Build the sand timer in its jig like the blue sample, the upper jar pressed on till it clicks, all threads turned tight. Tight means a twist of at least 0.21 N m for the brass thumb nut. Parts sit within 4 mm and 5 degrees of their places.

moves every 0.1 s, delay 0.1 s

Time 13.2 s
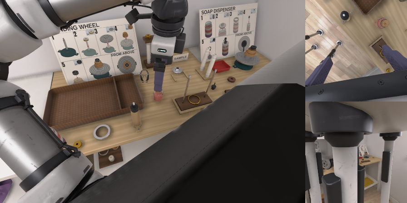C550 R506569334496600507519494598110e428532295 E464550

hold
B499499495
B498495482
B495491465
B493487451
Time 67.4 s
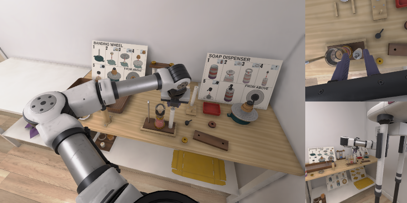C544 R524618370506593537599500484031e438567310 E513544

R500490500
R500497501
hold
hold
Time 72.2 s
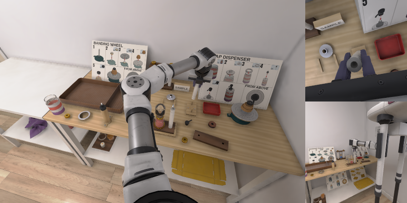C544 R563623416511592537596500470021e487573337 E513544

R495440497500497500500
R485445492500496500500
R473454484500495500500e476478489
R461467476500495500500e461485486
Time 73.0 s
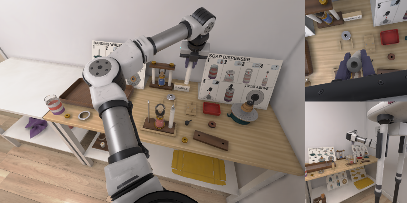C544 R541588402507592539599500483021e466555327 E513544

R447501467499495500500
R447501467499495500500
R448501467499495500500
R449501467499495500500
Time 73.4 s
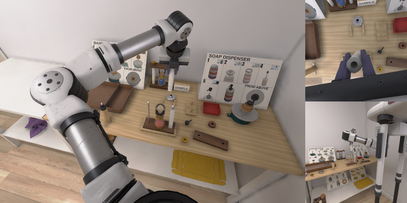C544 R518588388504592539600500490021e445554313 E513544

R450502468499496500500
R456505473499496500500
R468508480500497500500e479512472
R482507488500498500500
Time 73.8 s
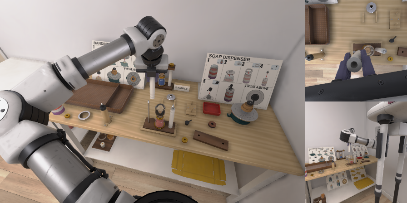C544 R497588374501592539600500497021e429557295 E513544

R493504495
hold
hold
hold
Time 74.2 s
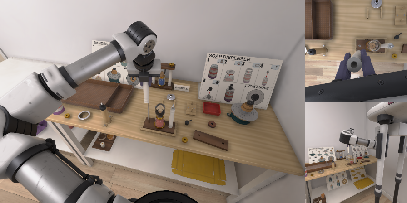C544 R492590371500592539600500499021e426559291 E513544

R502502509
R505504517
R505506516
R503507512500500500500
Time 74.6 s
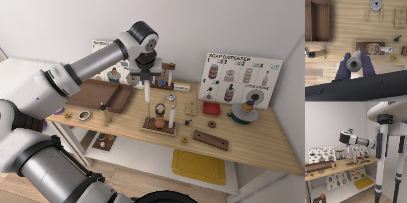C544 R494591376500592539600500499021e427559293 E513544

R502507506
R501508502
R500508500
R500507500
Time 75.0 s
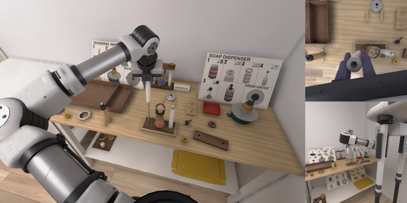C544 R494595378500592538600500499021e429560296 E513544

R500504500
hold
hold
R500511499
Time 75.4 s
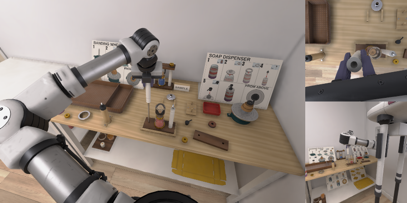C544 R494596378500592539600500499021e428561296 E513544

R500523499
R500533500
R500540500
R501544499
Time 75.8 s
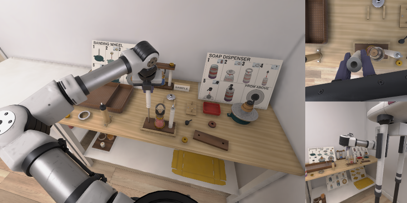C544 R494607378500592538600500499021e427565296 E513544

R501544499
R501543499
R500541499
R500533499
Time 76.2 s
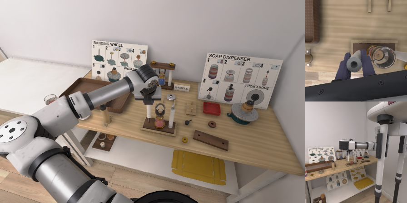C544 R494627378500592539600500499021e426574296 E513544

R501524500
R501517500
R501512499
R500506499
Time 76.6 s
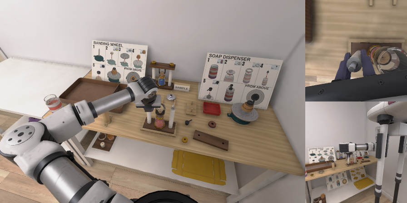C544 R494637378500592539600500499021e426580296 E513544

hold
hold
R501501500499500500510
hold
hold
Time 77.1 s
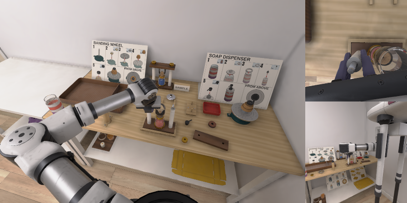C544 R494637378500592538600500499021e426581296 E513544

hold
R500500500
hold
hold
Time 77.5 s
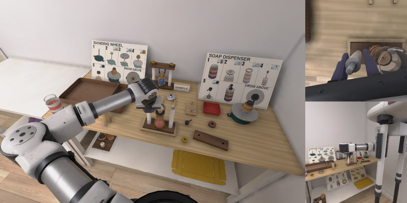C544 R494638378500593538600500499031e426581296 E513544

hold
R500495499
R500485498
R500475498
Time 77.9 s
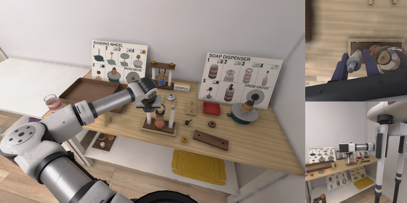C544 R494636377500593538600500499031e426581296 E513544

R500470498
R499467499
R499463500
R500465500
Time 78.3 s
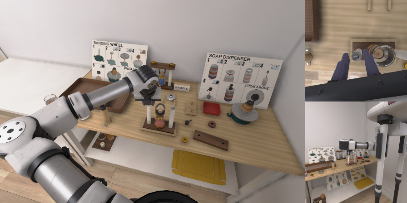C544 R494622377500593538600500499031e426574295 E513544

R500473500
R500484500
hold
hold
